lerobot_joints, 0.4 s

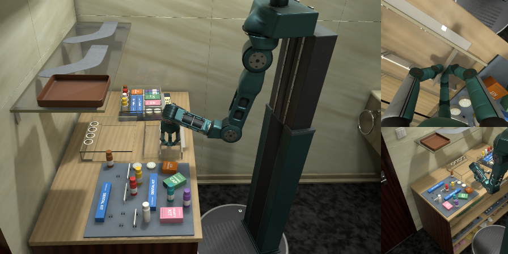R joints 23 4 105 -43 -96 -111, 354 -209 49, -1 -7 -100, 21 98 -7, 1, tips 0 -11 152, 6 4 151, -6 4 151. Torso joints 707. Base. Camera 626 1016 1014, -24 -79 -57, -96 26 4
{"j1.pos": 22.9, "j2.pos": 3.8, "j3.pos": 105.0, "j4.pos": -43.4, "j5.pos": -95.9, "j6.pos": -110.7, "grip.pos": 0, "thumb_x.pos": 0.0, "thumb_y.pos": -11.3, "thumb_z.pos": 152.5, "index_x.pos": 6.3, "index_y.pos": 3.6, "index_z.pos": 150.8, "middle_x.pos": -6.3, "middle_y.pos": 3.7, "middle_z.pos": 151.3, "t1.pos": 707.2, "forward.pos": 0.0, "left.pos": 0.0, "turn_left.pos": 0.0}

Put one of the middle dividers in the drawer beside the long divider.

{"j1.pos": 23.0, "j2.pos": 3.5, "j3.pos": 102.9, "j4.pos": -43.2, "j5.pos": -94.1, "j6.pos": -109.1, "grip.pos": 3, "thumb_x.pos": 0.0, "thumb_y.pos": 5.8, "thumb_z.pos": 143.3, "index_x.pos": -10.5, "index_y.pos": -6.3, "index_z.pos": 138.9, "middle_x.pos": 11.6, "middle_y.pos": -6.3, "middle_z.pos": 138.3, "t1.pos": 707.2, "forward.pos": 0.0, "left.pos": 0.0, "turn_left.pos": 0.0}
